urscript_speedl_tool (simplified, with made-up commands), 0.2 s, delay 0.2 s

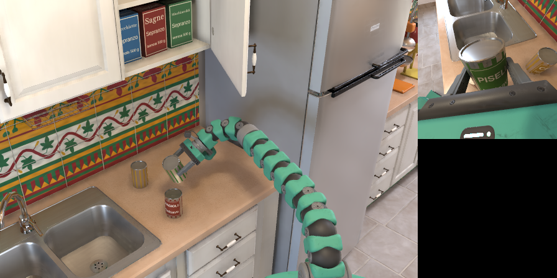R -145 1166 1638, -74 56 -36, -52 -16 84, 73. Camera 1377, 0 53 85, 100 0 0

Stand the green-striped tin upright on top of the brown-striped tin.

speedl(in_tool([0.014, -0.056, 0.044, 0.20, 0.67, 0.20]), a=5)
rq_move(109)
